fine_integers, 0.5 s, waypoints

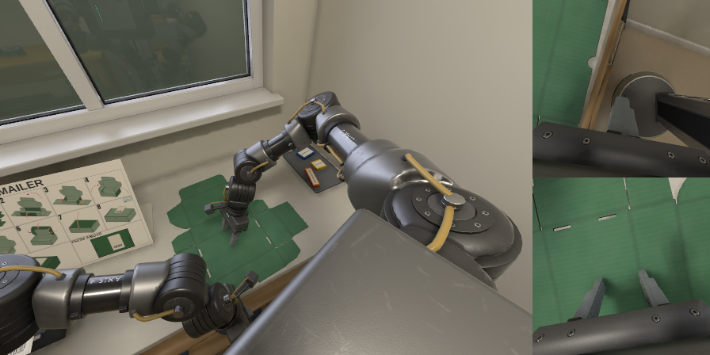R 482 -236 788, 7 32 -95, 98 -20 0, 55. L 251 -126 808, -7 -33 -94, -98 20 0, 0. Base. Camera 107 -57 1468, 51 -49 -71, -69 -72 0
48217,-23589,78757,-22508,-18426,-3773,5541,25133,-12607,80825,18036,-22149,3183,0,0,0,0

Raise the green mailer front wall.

46959,-20640,78340,-22496,-18359,-3870,5576,25337,-12848,79996,18046,-22113,3177,0,26,0,3
